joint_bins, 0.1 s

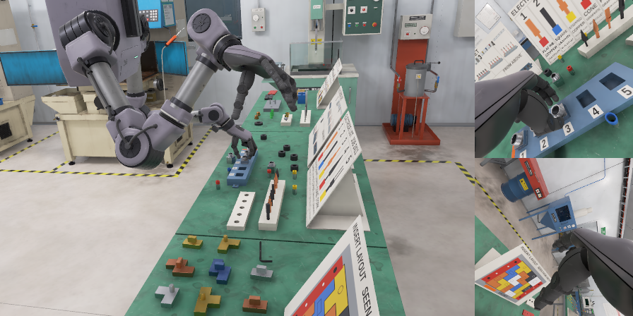R joints 25 32 122 -7 -104 -2, 483 -506 468, 2 -57 -82, 96 -23 19, 96, tips 15 -12 123, 26 105 124, 5 106 125, -16 106 122, -40 102 103. L joints -11 2 105 9 -55 -13, 426 260 63, 5 1 -100, -98 20 -5, 32, tips 14 -23 124, 23 -70 125, 5 -71 125, -12 -41 58, -28 -39 53. Torso joints 638. Base. Camera 453 -1246 666, -4 93 -38, 100 1 -6

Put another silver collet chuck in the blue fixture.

128 128 128 128 128 128 255 128 128 128 128 128 128 128 128 128 128 128 128 128 128 128 128 128 134 127 122 129 102 128 127 128 128 129 128 128 128 128 128 128 130 128 128 130 128 128 128 128
